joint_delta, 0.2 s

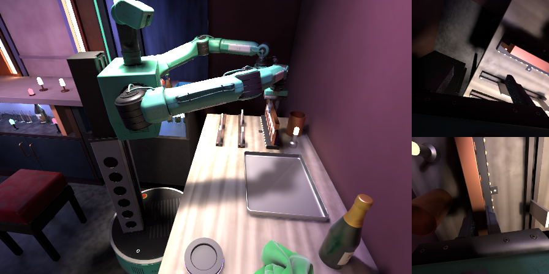R joints 100 1 -106 51 -72 84 -24, 732 23 136, -1 -1 -100, -95 31 1, 21. L joints 108 30 -109 65 -72 88 -151, 740 256 202, -1 0 -100, -5 -100 0, 100. Torso joints 611. Base. Camera 207 -924 614, 14 84 -53, 99 -17 -1

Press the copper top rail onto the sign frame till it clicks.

R500501500500500500500480 B500500500
